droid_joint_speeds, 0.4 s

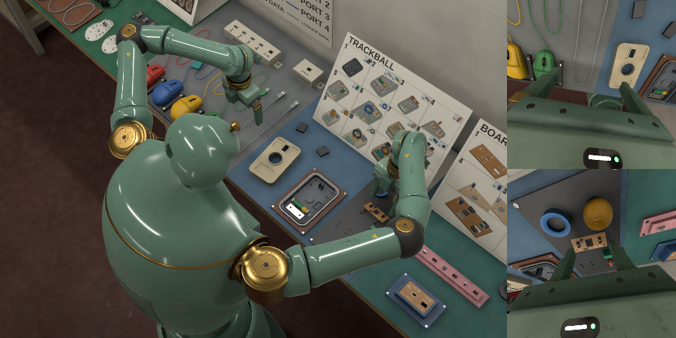R joints 98 31 -99 73 -115 117 4, 528 -214 52, -37 -1 -93, -4 -100 2, 62. L joints 119 56 -103 122 131 -104 97, 434 237 154, 0 -1 -100, 0 -100 1, 110. Torso joints 247. Base. Camera -178 -669 1551, 30 45 -84, 74 -67 -9

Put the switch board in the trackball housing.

[-0.03, 0.00, 0.01, 0.01, -0.01, -0.02, 0.03, 0.44, 0.00, 0.00, 0.00, 0.00, 0.00, 0.00, 0.00, 0.00, 0.000, 0.000, 0.000, 0.000]
